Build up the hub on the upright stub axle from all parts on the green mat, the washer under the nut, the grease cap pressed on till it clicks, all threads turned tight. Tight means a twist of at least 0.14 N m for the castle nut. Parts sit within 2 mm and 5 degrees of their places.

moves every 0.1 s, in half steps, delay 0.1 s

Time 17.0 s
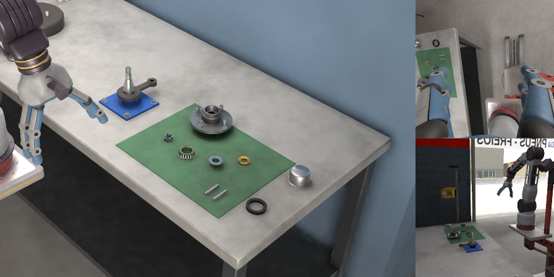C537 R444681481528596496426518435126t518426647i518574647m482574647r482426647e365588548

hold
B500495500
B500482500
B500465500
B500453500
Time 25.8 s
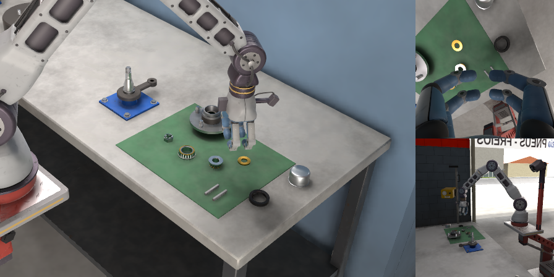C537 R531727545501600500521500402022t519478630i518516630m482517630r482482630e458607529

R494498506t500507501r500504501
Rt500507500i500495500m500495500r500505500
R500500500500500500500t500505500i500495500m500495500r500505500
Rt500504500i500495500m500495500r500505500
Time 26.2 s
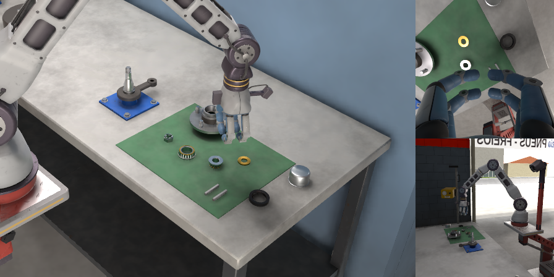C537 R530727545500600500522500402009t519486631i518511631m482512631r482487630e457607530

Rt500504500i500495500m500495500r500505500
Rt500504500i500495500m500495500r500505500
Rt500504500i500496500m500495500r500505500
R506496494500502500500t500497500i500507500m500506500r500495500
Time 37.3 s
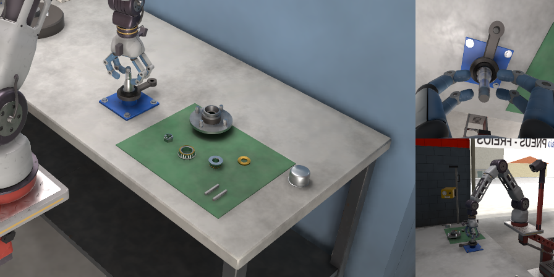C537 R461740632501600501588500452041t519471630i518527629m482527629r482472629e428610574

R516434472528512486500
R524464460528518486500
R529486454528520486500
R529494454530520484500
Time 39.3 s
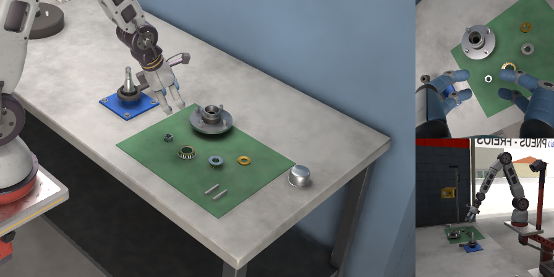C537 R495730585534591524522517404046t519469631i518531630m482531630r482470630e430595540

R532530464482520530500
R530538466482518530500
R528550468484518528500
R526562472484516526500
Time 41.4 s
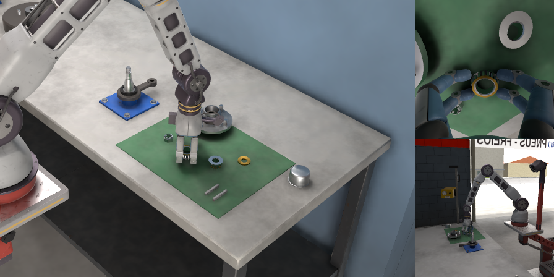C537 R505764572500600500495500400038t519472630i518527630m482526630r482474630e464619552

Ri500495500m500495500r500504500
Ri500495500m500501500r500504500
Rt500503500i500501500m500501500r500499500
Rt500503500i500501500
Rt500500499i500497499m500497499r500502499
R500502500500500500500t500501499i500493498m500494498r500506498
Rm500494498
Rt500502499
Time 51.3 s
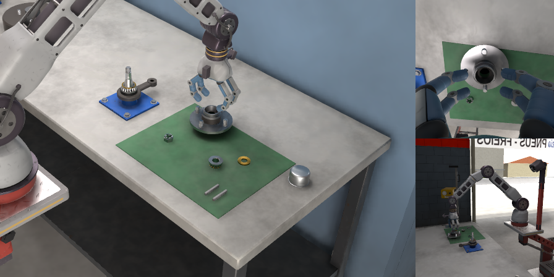C537 R522745604500600500580500440053t518466633i518535634m482535634r482465634e462623563

R498552500t500502499i500498498m500498498r500502498
R500542500t500506497i500495496m500495496r500505496
R500528500r500505497
Rt500502498i500496498m500496498r500505498
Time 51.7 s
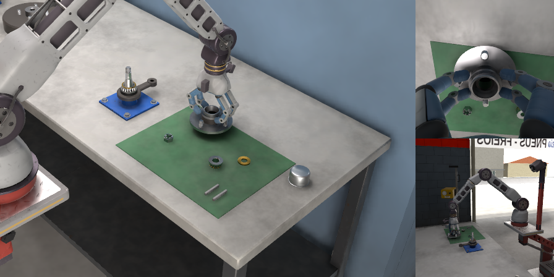C537 R522754604500600500580500440045t518470631i518531632m482531631r482468631e464627564

R500504500i500496500m500496500r500504500
Ri500495500m500499500r500502500
Rt500503501i500500499r500500499
Rt500506501i500501500m500501500
Rt500501500i500499500m500499500r500501500
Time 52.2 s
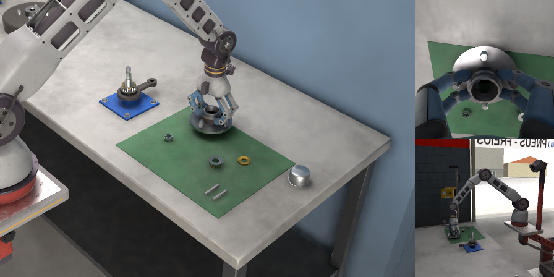C537 R522755604500600500580500440041t518472631i518529631m482530631r482470630e465628565

Rt500505497i500489496m500490496r500510497
Rt500510495i500480492m500481492r500518493
Rt500515493i500476488m500476489r500522489
Rm500477489
Ri500477489
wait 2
R500488500
R500474500
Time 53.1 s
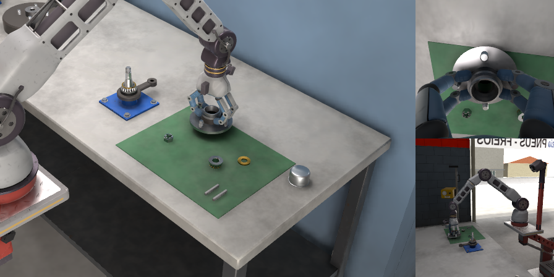C537 R522755604500600501580500440039t518472631i518528631m482529630r482472630e465628565

R500452500
R500430502
R494404506
R486392508500498500500
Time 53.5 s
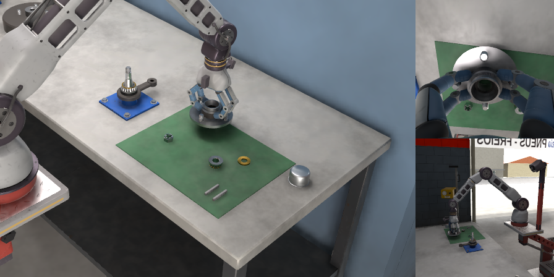C537 R521745604500600500580500440039t518472631i518527631m482529631r482471631e461622562

R474392512500494500500
R462404518500492500500
R442414527500490500500
R426426535500486500500
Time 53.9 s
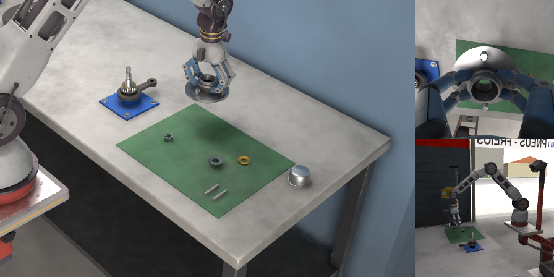C537 R515726607500600500582500443039t518472631i518527631m482529631r482471631e450612559

R410446541500482500500
R403466545500480500500
R397482547500480500500
R395488547500478500500
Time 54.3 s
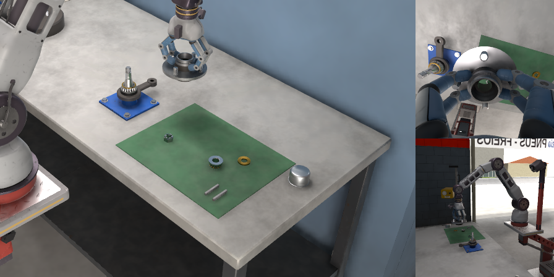C537 R496717616501600500589500454039t518472631i518527631m482529631r482471631e437605559

R393492547500476502500
R395492547500476502500
R399496545500478500500
R406498541500478500500
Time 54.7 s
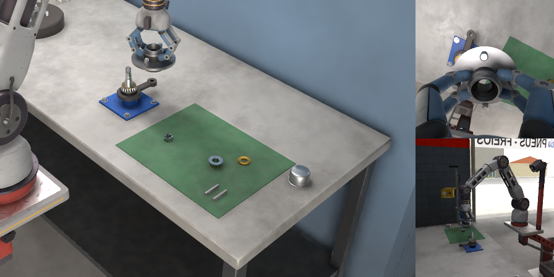C537 R474717626500600500595500470039t518472632i518527631m482529631r482471631e427602562

R430510531500484502500t500515491m500478490r500523489
R456516521500490502500
R480512508
R494498502500498500500
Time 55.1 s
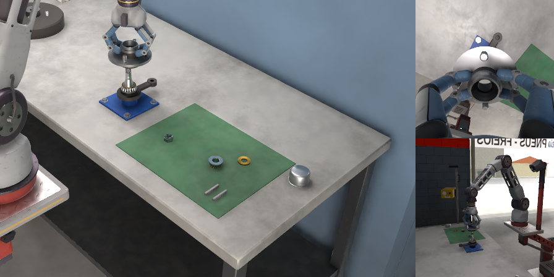C537 R461721632500600500598500480039t518472631i518527631m482529631r482472631e423603566

hold
hold
R500492500
hold
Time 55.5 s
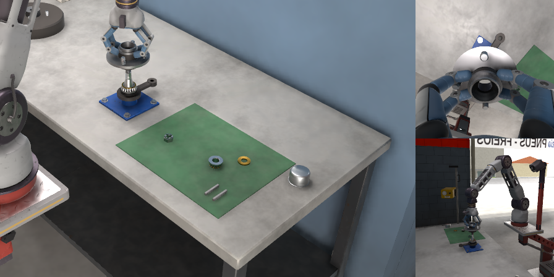C537 R461721632500600500598500480039t518472631i518527631m482529631r482472631e423603566

R500502500
R500520500
R500534500
R500540500
R500542498
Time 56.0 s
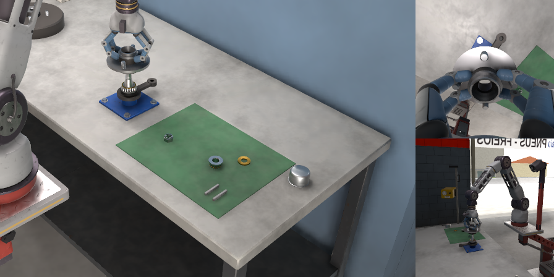C537 R461727632500600500598500480039t518472631i518527631m482529631r482472631e425606569

R500542498
R498536498
R500528500
R500520500
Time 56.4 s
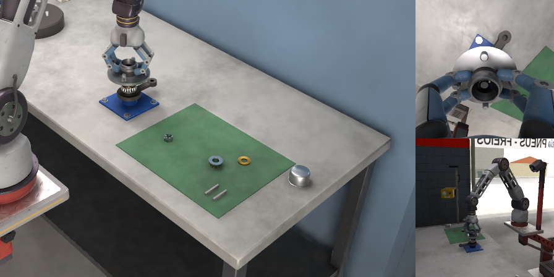C537 R461737632500600500598500480039t518472631i518527631m482529631r482472631e428609574

R500514500
R498512498
R498510500
R500514500t500508496i500488495m500488496r500512495
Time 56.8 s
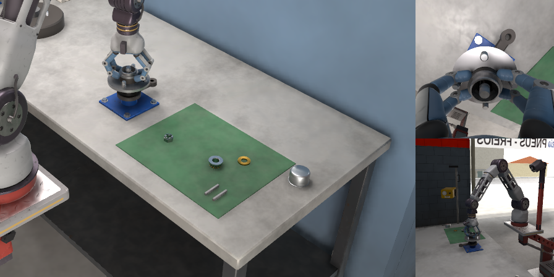C537 R461741632500600500598500480039t518472631i518527631m482529631r482472631e429611575

Rt501500500i500499500m500499500r500501500
R500502498t500499500i500501500m500501500r500499500
hold
Rt500498500i500501500m500501500r500499500
Rt500498500i500501500m500502500r500499500
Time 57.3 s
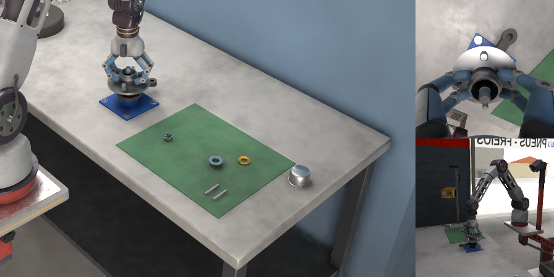C537 R461743632500600500598500480043t518470631i518529631m482530631r482470631e429612576

Rt500495503i500506501m500506503r500495503
Ri500507503m500504503
Rt500497501i500505502m500502501r500497502
Ri500501501
hold
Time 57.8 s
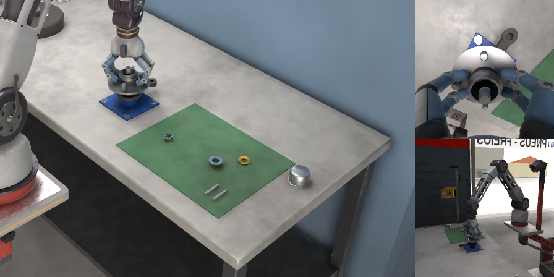C537 R461743632500600500598500480053t518466633i518535634m482534633r482466634e429612576

R500488500
R500464500
R500438500508500496500t500504498i500496497m500496498r500504497
R500420498520500490500t500506498i500495497m500495498r500505497
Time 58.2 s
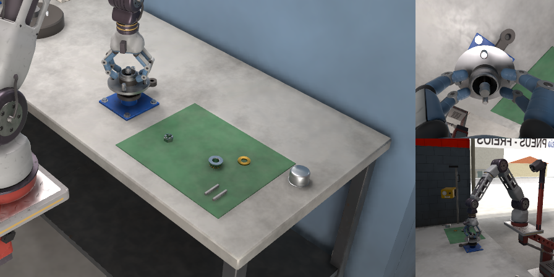C537 R461737632501600502598499480051t518467632i518534633m482533633r482467633e427608572

R504420490528502486500i500495498m500495498r500505498
R510432484532506484500i500496499r500504499
R516450478532508482500i500495500m500495500r500505500
R520464470532510482500t500501500m500496500
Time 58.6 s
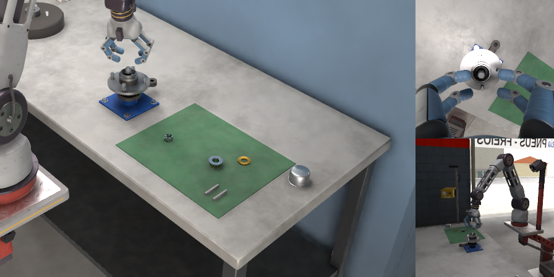C537 R463722630513596523597492476040t518471631i518528631m482528631r482472631e420597556

R526478466532512482500t500502500i500499500m500499500r500501500
R530486464532514482500t500504498i500497498m500497498r500503498
R532494462530514482500t500501500i500499500m500499500r500501500
R532500460530514482500i500499500m500499500r500501500
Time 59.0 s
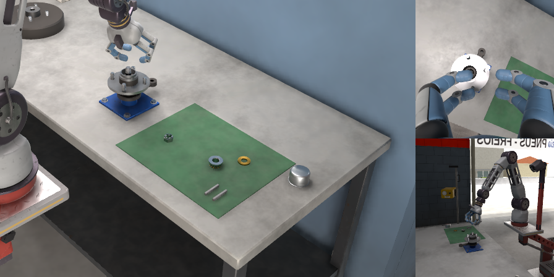C537 R469718623529586542593487465034t518474630i518525630m482525630r482476630e417593546

R533502456530516482500t500502500i500495499m500496499r500504499
R537502454530518482500t500501500i500501500m500500501r500499500
R545502445528520484500i500501501m500501501r500499501
R555502437522524488500r500498501
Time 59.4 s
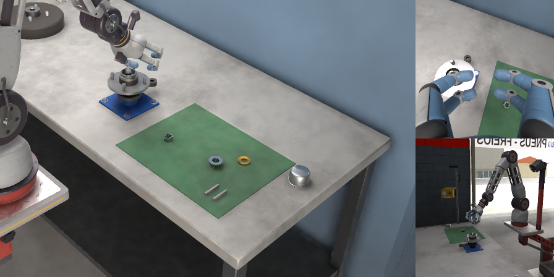C537 R477718614544572554585485450033t518475631i518524630m482524631r482476630e419593543

R563500427516528494500i500501500m500501500
R569502423510532498500
R571502419508534502500
R573504419506534504500
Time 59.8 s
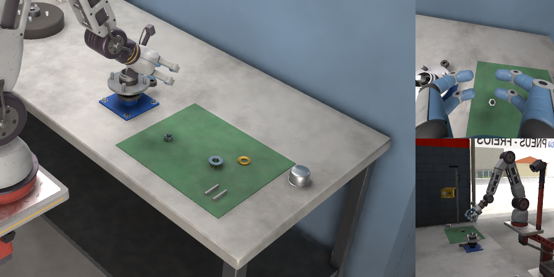C537 R491719598557566549572489432034t518475631i518525630m482525631r482475631e424593540

R573508421504532506500
R573512423500532510500
R565516429496530518500
R555518441490524524500
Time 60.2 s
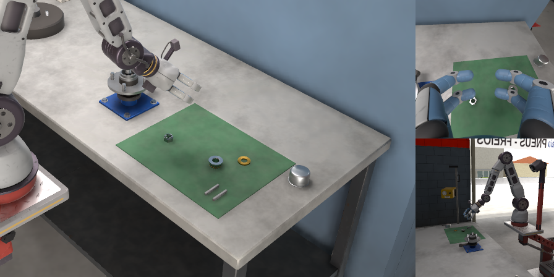C537 R506721581561570537556495418034t518475631i518525630m482525631r482475631e430594536

R545520453486520528500
R540520462484516532500
R536522466484514534500
R534524468486514534500
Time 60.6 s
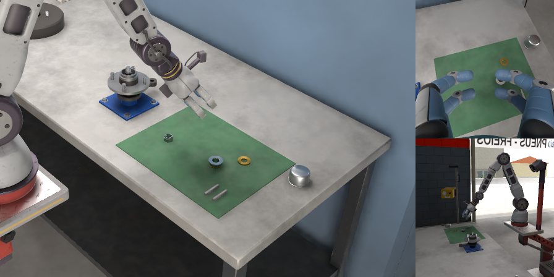C537 R514726572547585523547498412034t518475631i518525630m482525631r482475631e435596535

R532528470486512534500
R530532470486512534500
R528536474486510534500
R526542476486510534500
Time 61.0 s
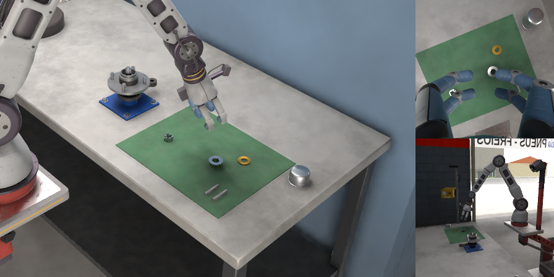C537 R519732567529595512540500408034t518475631i518525630m482525631r482475631e443600536

R524552480486508534500
R522564482486508532500
R516566486488506526500
R510562492494504516500
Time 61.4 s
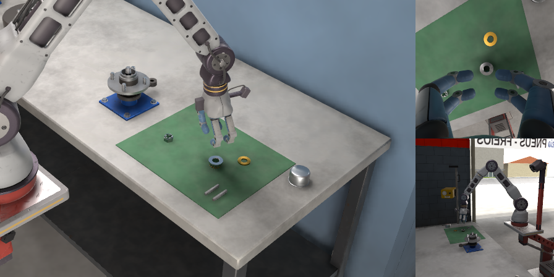C537 R524745562504600501534500406034t518475631i518525630m482525631r482475631e462613540

R504548496498502508500
R502532498
R500514500
hold
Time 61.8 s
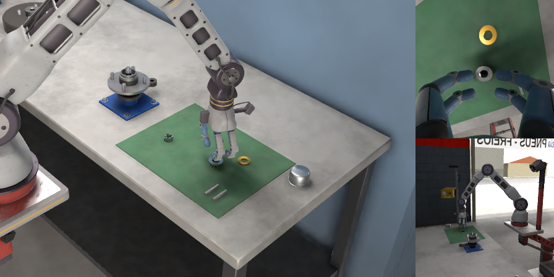C537 R524752561500600500533500406034t518475631i518525630m482525631r482475631e467618541

hold
R500500500
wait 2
R500516502
R500532502
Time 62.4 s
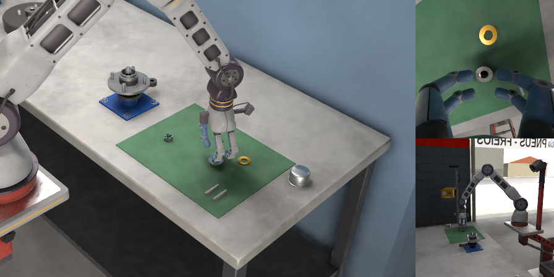C537 R524753562500600500533500406034t518475631i518525630m482525631r482475631e467618542

R500538502
R498534500t500502500i500499500m500498500r500502500
R498526500t500506500i500495500m500495500r500505500
R500518500m500495500
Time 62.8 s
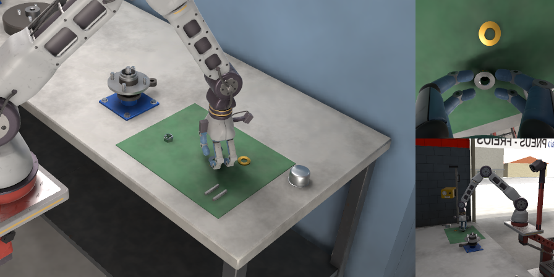C537 R524760562500600500533500406030t518477631i518524630m482523631r482477631e471622543

R500508500i500495500m500495500r500505500
Rt500502500i500495500m500495500r500505500
Rt500502500i500495500m500495500r500505500
Rt500503500i500495500m500495500r500505500
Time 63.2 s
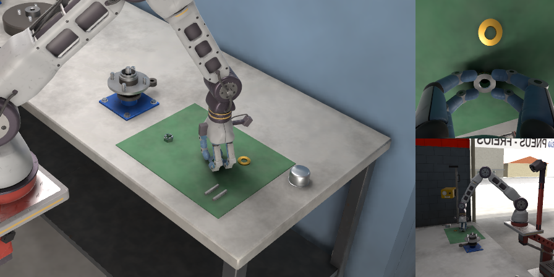C537 R524761562500600500533500406020t518482631i518517631m482517631r482482631e472623543

Rt500503500i500501500m500500499r500500499
Rt500500499i500497498m500496498r500504498
Rt500502497i500494496m500493496r500506496
Rt500501498i500495498m500495497r500505498
Ri500496499m500495498
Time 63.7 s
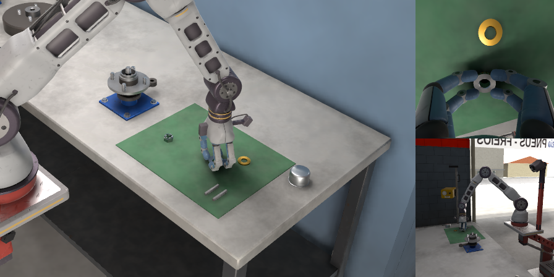C537 R524762562500600500533500406020t518481630i518517630m482517631r482482631e472623543

Rm500496498r500505498
R500498500
R500490500
R500476500
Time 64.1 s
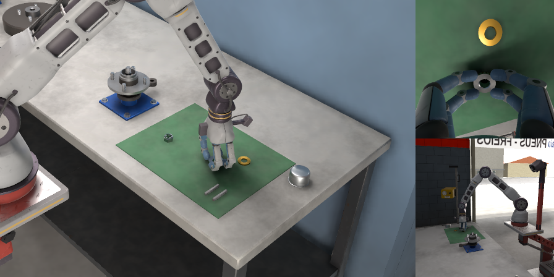C537 R524761562500600500533500406020t518481630i518517631m482517631r482482631e472623543

R500458502
R498444504500498500500
R492424510500496500500i500496498m500495498
R482408520500494500500i500495498r500506497
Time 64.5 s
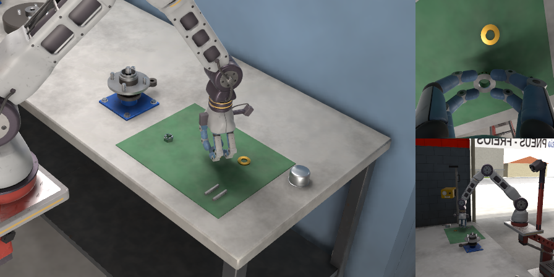C537 R523750563500600501535500406020t518481630i518517631m482517631r482482631e465616542

R466404536498490500500t500502499m500494497
R455414551498486502500
R443430563500482502500
R437444571500480502500
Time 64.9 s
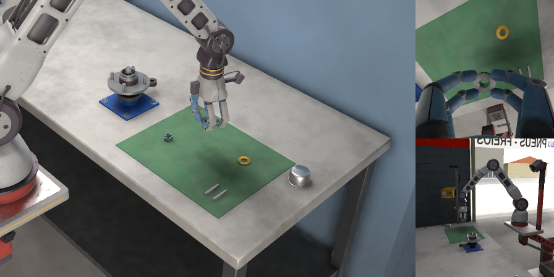C537 R516733571500600500542500409020t518481630i518517630m482517631r482482631e454608542

R431458577500478500500
R429470581500476500500
R425480581500476502500
R425486583500476502500
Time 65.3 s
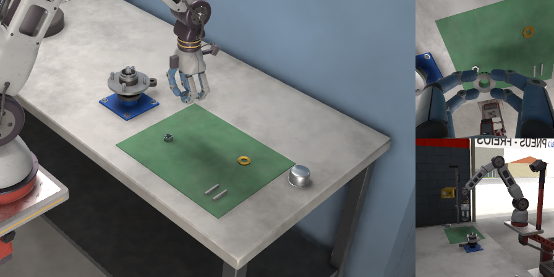C537 R499725589500600499558499418020t518481630i518517630m482517631r482482631e440602548

R425492583502474500500
R425496585502474500500
R425500583500474502500
R423500583500474502500
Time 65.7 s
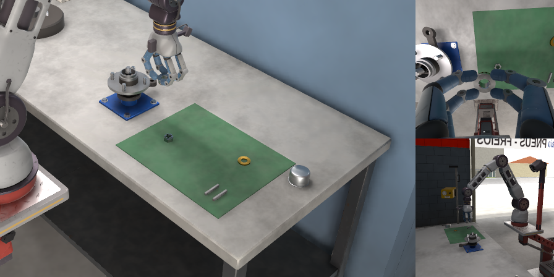C537 R484724607501600500572499431020t518481630i518517630m482517631r482482631e433601555

R423500583502474502500
R425500583502476500500
R429502581500478500500
R435506573500478502500
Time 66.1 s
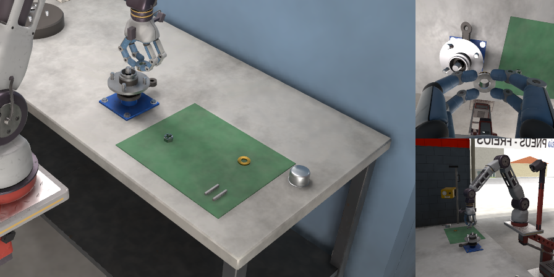C537 R468724624501600500583499444020t518481630i518517630m482517631r482482631e427602563

R453518555500484502500
R470524532502490500500
R486518516502496500500
hold
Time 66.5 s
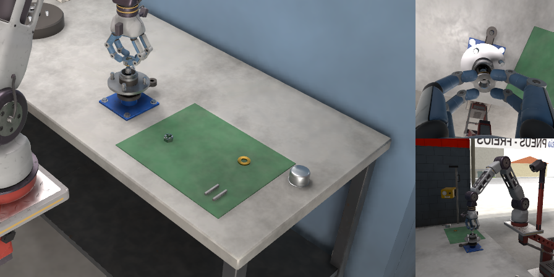C537 R461728632500600500588500452020t518481630i518517630m482517631r482482631e425605569

hold
hold
hold
R500510498
R500518498
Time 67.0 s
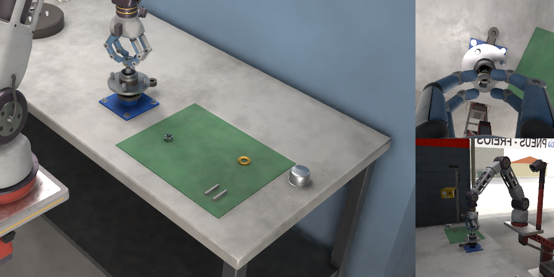C537 R461728632500600500587500452020t518481630i518517630m482517631r482482631e425605569

R500522500
R500518500
R500518500
R500516500
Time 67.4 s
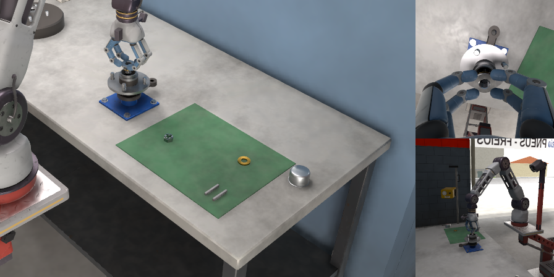C537 R461732632500600500587500452020t518481630i518517630m482517631r482482631e426607571

R500516500
R500516500
R500516500
R500516500i500496498m500496498r500505498
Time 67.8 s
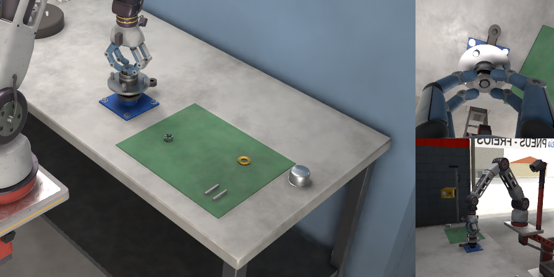C537 R461735632500600500587500451020t518481630i518517630m482517631r482482631e427608573

R500512500t500501499i500499499m500498499r500502499
Rt500499500i500501500m500501500r500499500
hold
Rt500499500i500501500m500502500r500498500
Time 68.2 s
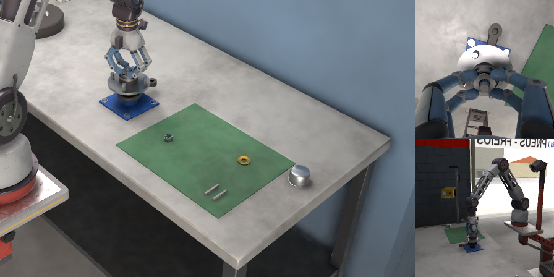C537 R461737632500600500587500451020t518481630i518517630m482517630r482482630e428609573

Rt500498500i500502500
Rt500496500i500504500m500504500r500496500
Rt500495501i500506501m500506501r500495501
Rt500496500r500494501
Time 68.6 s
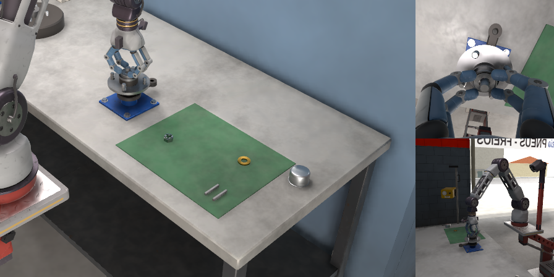C537 R461737632500600500587500451026t518478630i518520630m482519630r482480630e428609573

Rt500497500i500504500m500505501
Rt500499500i500503501
Rt500501500i500501500m500501500
Rt500502500i500499500m500499500r500501500
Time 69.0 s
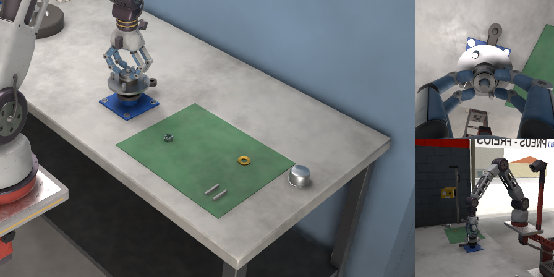C537 R461737632500600500587500451033t518475630i518524631m482525631r482475631e428609573

R500498500r500502500
R500476500502500498500t500502500
R502452498506500496500
R514440486516504492500
R530448472526508486500
